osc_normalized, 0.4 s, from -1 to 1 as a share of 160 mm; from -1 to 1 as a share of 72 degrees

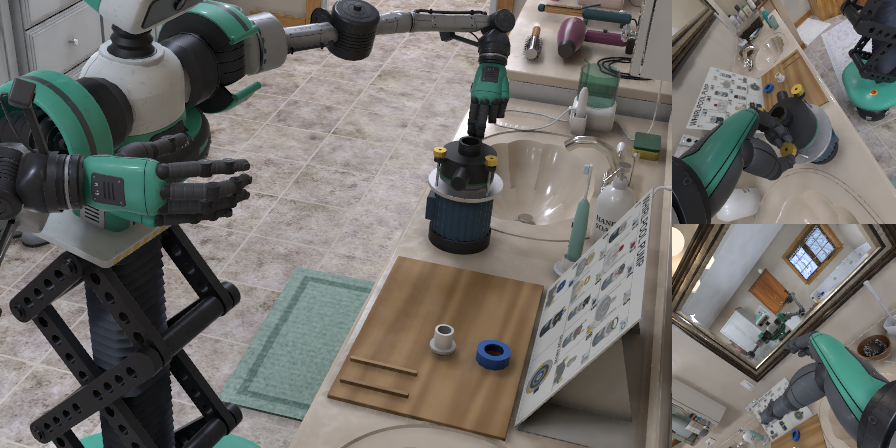R 426 -332 585, 31 95 -4, 95 -31 6, 96, tips 15 -12 123, 21 106 124, 4 106 125, -13 107 122, -28 104 102. L 388 640 227, -1 0 -100, -33 94 0, 16, tips 15 -32 124, 24 -63 125, 5 -63 125, -10 -43 56, -22 -42 51. Base. Camera 1016 -1106 1077, -41 75 -51, 87 50 4

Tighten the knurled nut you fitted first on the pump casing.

[0.000, 0.000, 0.000, 0.000, 0.000, 0.000, -1.00, 0.000, 0.000, 0.000, 0.000, 0.000, 0.000, 0.000, 0.000, 0.000, 0.000, 0.000, 0.000, 0.000, 0.000, 0.000, -0.006, 0.012, -0.006, 0.007, -0.002, 0.247, 0.58, 0.009, 0.165, 0.065, 0.016, -0.098, 0.032, -0.002, -0.077, 0.032, 0.000, 0.000, 0.000, 0.000, 0.000, 0.000, -0.001, 0.000, -0.001]
